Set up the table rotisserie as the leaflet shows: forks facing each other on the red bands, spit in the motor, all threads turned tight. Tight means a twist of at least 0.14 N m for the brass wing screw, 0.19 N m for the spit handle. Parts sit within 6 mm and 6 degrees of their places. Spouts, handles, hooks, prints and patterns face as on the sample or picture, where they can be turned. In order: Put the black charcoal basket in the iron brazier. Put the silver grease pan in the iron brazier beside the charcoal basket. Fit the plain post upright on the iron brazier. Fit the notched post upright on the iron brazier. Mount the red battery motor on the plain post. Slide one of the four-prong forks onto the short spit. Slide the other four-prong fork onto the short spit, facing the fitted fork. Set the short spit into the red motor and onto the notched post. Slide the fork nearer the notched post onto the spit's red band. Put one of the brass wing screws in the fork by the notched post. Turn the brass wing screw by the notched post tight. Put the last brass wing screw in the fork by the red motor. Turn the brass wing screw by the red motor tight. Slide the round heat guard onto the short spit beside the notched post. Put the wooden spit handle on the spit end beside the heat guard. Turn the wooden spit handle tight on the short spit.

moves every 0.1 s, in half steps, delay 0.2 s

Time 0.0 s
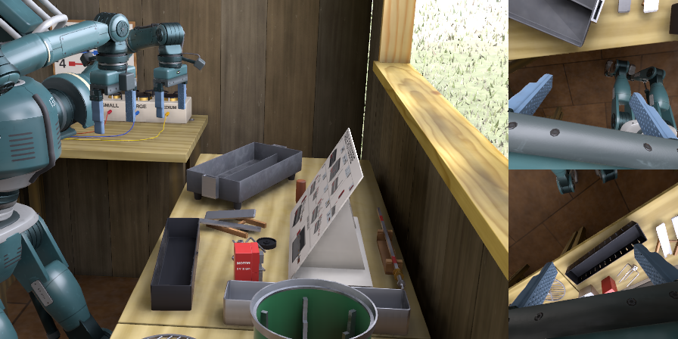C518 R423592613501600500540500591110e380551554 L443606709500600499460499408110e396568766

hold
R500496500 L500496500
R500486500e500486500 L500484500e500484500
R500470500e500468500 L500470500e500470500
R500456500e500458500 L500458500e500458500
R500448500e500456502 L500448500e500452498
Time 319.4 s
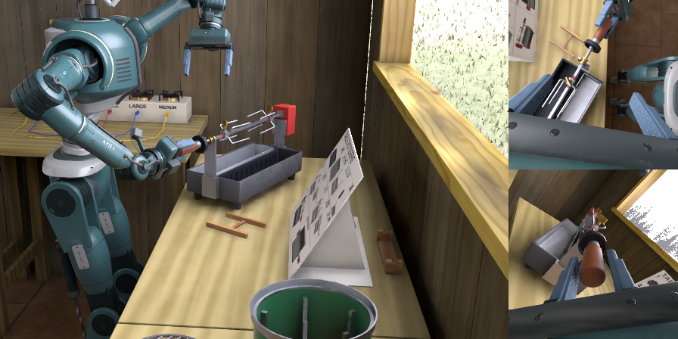C518 R459623680553500585548417470039e386572598 L466580721494587452403506523110e452530821

R500500500442500409500
R500500500444500409500
R500500500442500409500
R500500500442498409500
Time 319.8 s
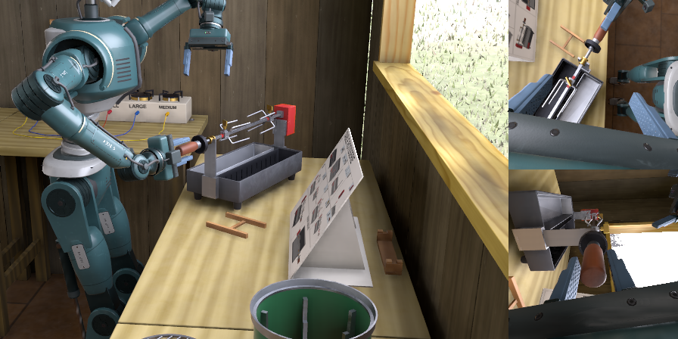C518 R459623680553500585476404515039e386572598 L466580721494587452403506523110e452530821

R498500500442498409500
R500500500442500409500
R500500500442500409500
R500500500442498409500
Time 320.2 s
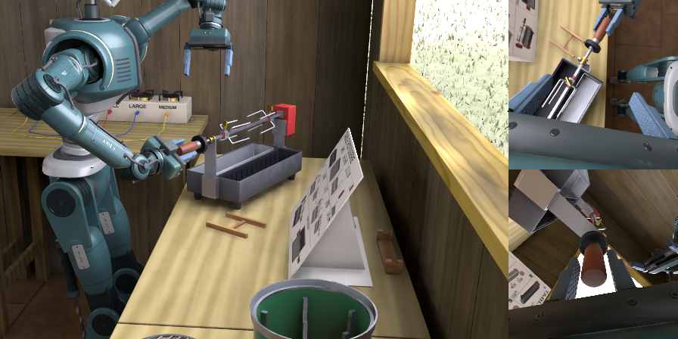C518 R459623680553500585425453547039e386572598 L466580721494587452403506523110e452530821

R500500500442498407500
R500500500444498407500
R500502500444500409500
R500500500444500409500
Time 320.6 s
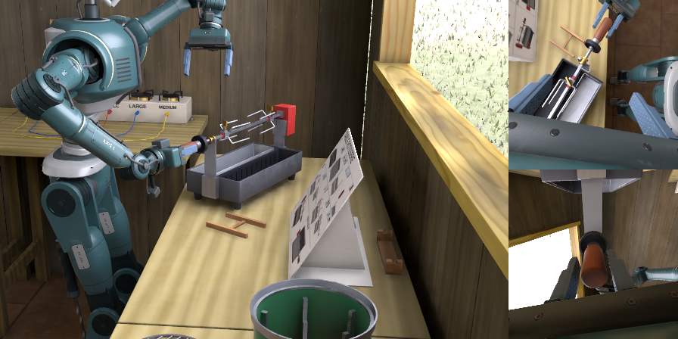C518 R459623680553500585417520552039e386572598 L466580721494587452403506523110e452530821

R500500500442500409500
R500500500442500409500
R500500500442500409500
R500500500442498409500
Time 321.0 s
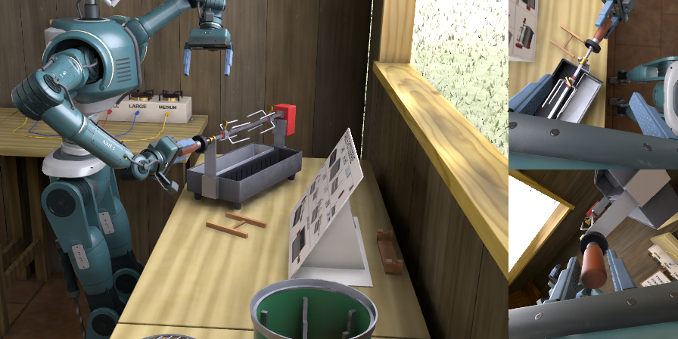C518 R459623680553500585453583529039e386572598 L466580721494587452403506523110e452530821

R500500500442498409500
R500500500442500409500
R500500500444500409500
R500500500444498409500
